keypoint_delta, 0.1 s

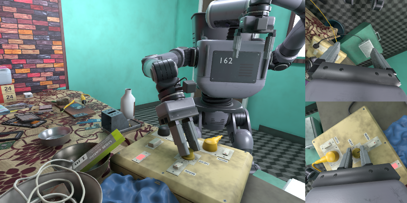R 97 237 417, 31 84 -45, -83 0 -56, 27. L 344 17 683, 0 100 0, 100 0 -8, 94. Camera 1053, 1 28 96, 100 -3 0

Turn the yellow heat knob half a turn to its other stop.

R493499496519500522505500497 L500500501
